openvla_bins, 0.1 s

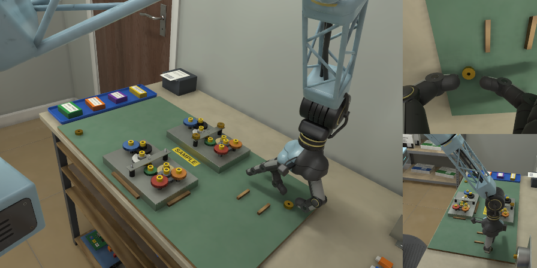R 236 171 806, -11 84 54, -60 -49 63, 30, tips 0 -28 158, 30 125 157, 0 26 160, -30 125 157. Camera 596, 10 -84 -54

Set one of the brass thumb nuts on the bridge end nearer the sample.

128 130 129 128 128 128 50 128 128 128 128 128 128 128 128 128 128 128 128
